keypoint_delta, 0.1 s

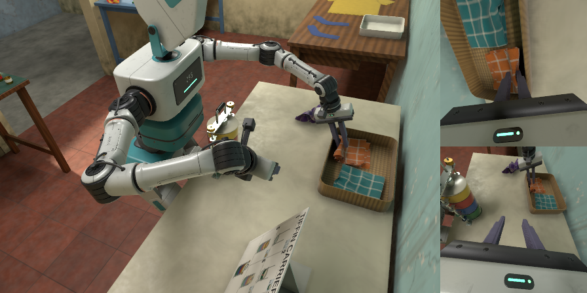R 94 627 613, 40 71 58, 82 0 -57, 49. L 425 812 895, 36 92 -16, -83 39 39, 16. Base. Camera 855, -4 66 75, 100 6 0

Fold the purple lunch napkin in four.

R500500500 L500495501496502501503499497 B500500500
